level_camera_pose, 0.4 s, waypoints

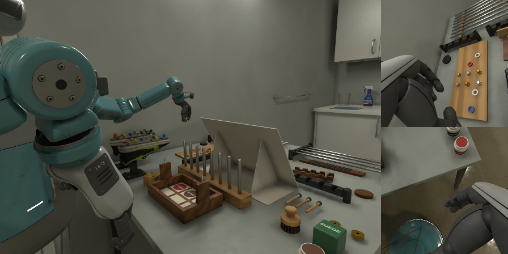R -161 181 306, -56 65 51, 71 70 -12, 96, tips 15 -12 123, 21 106 124, 4 106 125. L -28 185 1148, 0 100 0, -31 0 -95, 18, tips 17 -24 106, 17 -70 108, 6 -44 74. Base. Camera 416, -1 18 98, 100 4 0
R460545327444565551571570488096t500500500i500500500m500500500 L493546537500600500469500405018t500500500i500500500m500500500 B500500500

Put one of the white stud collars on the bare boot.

B467602460
